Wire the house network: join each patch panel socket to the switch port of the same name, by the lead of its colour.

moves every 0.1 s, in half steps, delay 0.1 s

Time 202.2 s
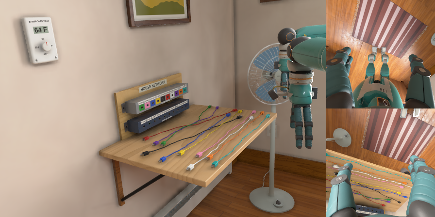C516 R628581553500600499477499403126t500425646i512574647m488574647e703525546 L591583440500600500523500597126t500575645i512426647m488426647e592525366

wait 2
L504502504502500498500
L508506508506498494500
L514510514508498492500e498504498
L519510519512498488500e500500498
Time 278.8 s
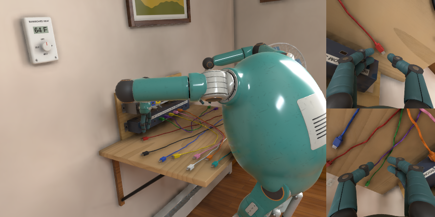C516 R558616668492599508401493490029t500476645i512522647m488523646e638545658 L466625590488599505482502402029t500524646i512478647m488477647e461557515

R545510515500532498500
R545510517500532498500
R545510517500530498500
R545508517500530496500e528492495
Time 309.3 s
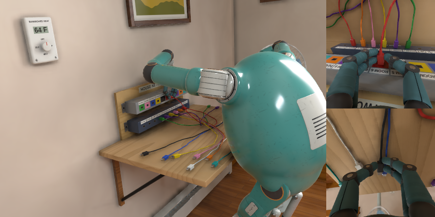C516 R595630649506599510422498563008t500486645i512510646m488513646e659543654 L503597644502599515436513424022t500520645i512481646m488481646e485549563

R468498515500462500500 L521456457500490502500t500502500i500498500
R468502515500462500500 L530468431496484502500m500500501
R468502515502462500500 L517478415496480502500
R470500515502462500500 L499490408496476502500m500501500
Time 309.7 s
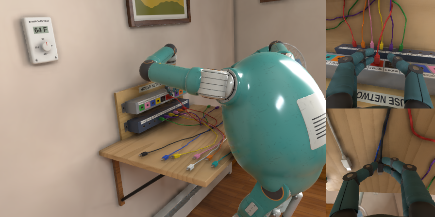C516 R588630653503599512407498538008t500486645i512510646m488513646e655544655 L507588633499599515442511419029t500524645i512478646m488477647e479545555

R468500515500462500500 L477504409496474502500e456492433
R469500517500462500500 L463512415494476502500
R470500515500462500500 L461516421494478502500
R470502515500462500500 L461520423496480502500
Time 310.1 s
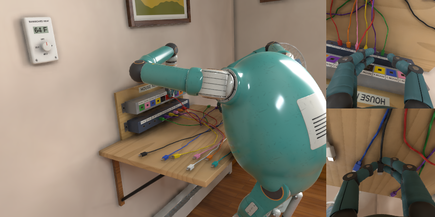C516 R581630656500599512400498510008t500486645i512510646m488513646e651545656 L502589614494599512457508410029t500524645i512478646m488478647e470544540

R471502517500462500500 L461520425496480502500
R471500517500462500500 L461520425496480502500
R470500515500462500500e478496503 L464520427496480502500
R468500515500462500500 L464518427496480502500
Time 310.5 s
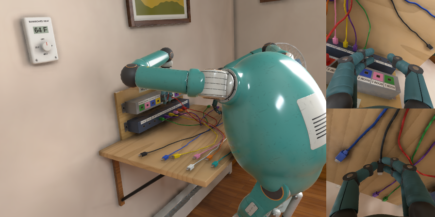C516 R575631659496599511402498481008t500486645i512510646m488513646e646546657 L494593597491599509471506404029t500524645i512478646m488478647e464545525

R469500517502462500500 L462518427496480500500
R471502517502462502500 L464518431496482500500
R471500517500462502500 L472514445496486502500
R470500515500462500500 L481510461496490502500
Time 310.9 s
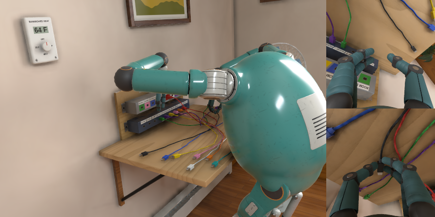C516 R568631663492599510411498454008t500486645i512510646m488513646e642547658 L486597581489599505485503401029t500524645i512478646m488478647e462545510

R470502515500462500500 L489506480
R467500517500462500500 L496502494498498500500
R459496517500462500500 L500500500
R449488518500462500500
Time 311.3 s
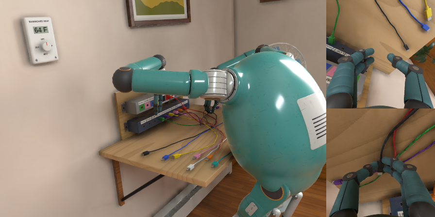C516 R560631666490599507428498431008t500486645i512510646m488513646e636549658 L484598578488599503489502401029t500524645i512478646m488478647e462545508

R435474520500470502500
R423462523498476504500
R425464529498482506500e440498496
R435476534498486506500e444502494 Le500492498
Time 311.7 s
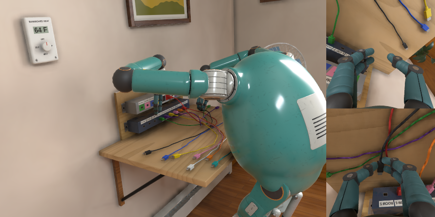C516 R546625671487599504444496417008t500486645i512510646m488513646e624549658 L484598578488599503489501401029t500524645i512478646m488478647e461545508

R449490532498494504500e452506492
R463498525
R482506515500500502500
R494504504
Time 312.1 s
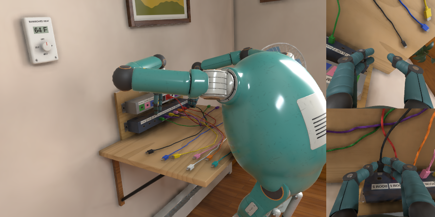C516 R535623677484599502448493415008t500486645i512510646m488513646e616551656 L484598578488599503489501401029t500524645i512478646m488478647e462543508

hold
hold
hold
R494498506502498498500
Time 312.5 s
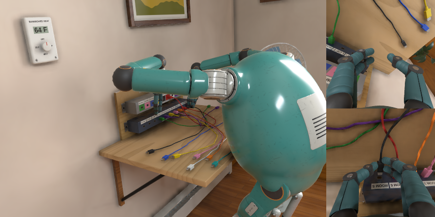C516 R535623677484599502448493415008t500486645i512510646m488513646e616551656 L484598578488599503489501401029t500524645i512478646m488478647e462543508

R488498512502496496500
R486498510
R486500510
R486500510
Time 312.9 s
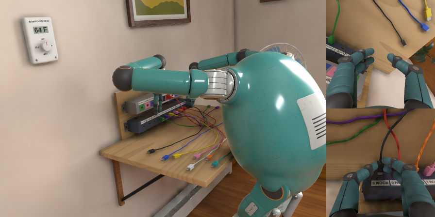C516 R532623679485599502450495414008t500486645i512510646m488513646e611552655 L484598578488599503489501401029t500524645i512478646m488478647e462543508

R488500510
hold
R494498504
hold
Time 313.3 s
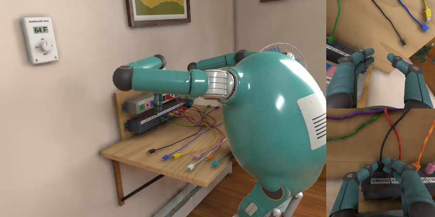C516 R531623680486599502450494414008t500486645i512510646m488513647e610552654 L484598578488599503489501401029t500524645i512478646m488478647e462543508

hold
R490498508
R484498513
R480498515
R477498517
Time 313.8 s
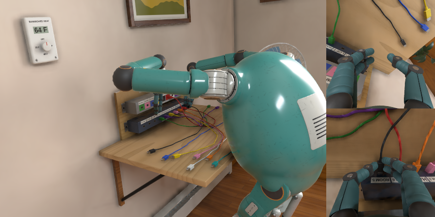C516 R530623681487599501450494414008t500486645i512511646m488513647e607553654 L484598577488599503489502401029t500524645i512478646m488478647e462543508

hold
R484498511
hold
hold
R490498508
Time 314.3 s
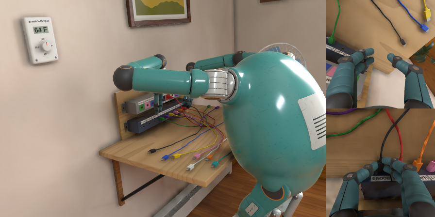C516 R530623681487599501450494414008t500486645i512511646m488513647e606554653 L485598577488599503489502401029t500524645i512478646m488478647e462543508

R494498504
R498498500
R502498498
hold
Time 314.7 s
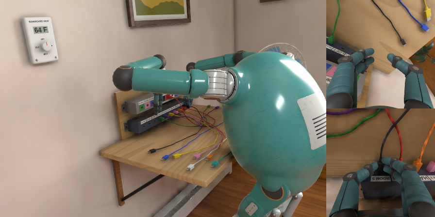C516 R530623681486599502450495414008t500486645i512510646m488513647e608553654 L484598578488599503489501401029t500524645i512478646m488478647e462543507

hold
hold
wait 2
Rt500513495i500492497m500489496 L510512496500492500500
Rt500504498i500500499m500497498 L522524489500482500500
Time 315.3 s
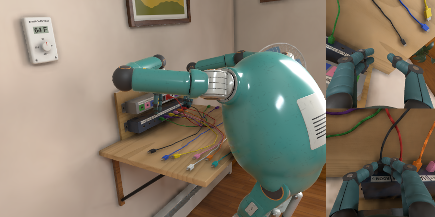C516 R530623681485599502450495414008t500486645i512510646m488513647e608553654 L484598578488599503489502401029t500524645i512478646m488478647e462544508

Rt500494500i500509500m500506499 L530532485500474500500
R502496498t500491501i500512501m500509500 L534536485500470500500
R508478496t500490501i500512501m500509500 L535540483500470500500
R512456496500502500500t500494501i500506501 L535542483500470500500
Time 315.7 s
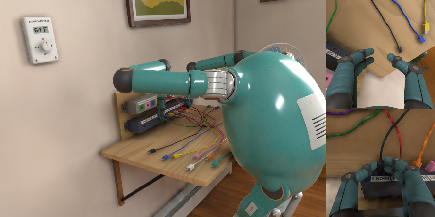C516 R530622681485599502450495414022t500480645i512519646m488519646e609552654 L491605575487599500509502400029t500524645i512478646m488478647e461547510

R512430496500512500500t500498500m500502500e518456503 L535540483500468500500
R510416496500524498500e514448498 L535540483500468498500
R508412498500532498500e506452496 L535540483500468498500
R504410496500536500500e506450492 L535538483500470500500
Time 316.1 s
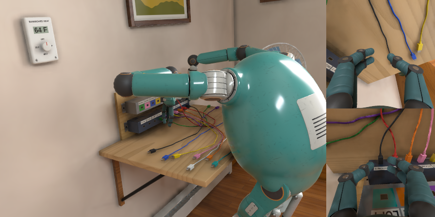C516 R533606680486599505439495421029t500476646i512523647m488523646e612542654 L499614571488599498532502405029t500524645i512478646m488478647e461552513

R508420498500536498500 L535540483500470500500
R516426497500536498500 L535538483500470500500
R534450493500538498500 L528532487500476500500
R552470490500538500500 L520522491500482500500
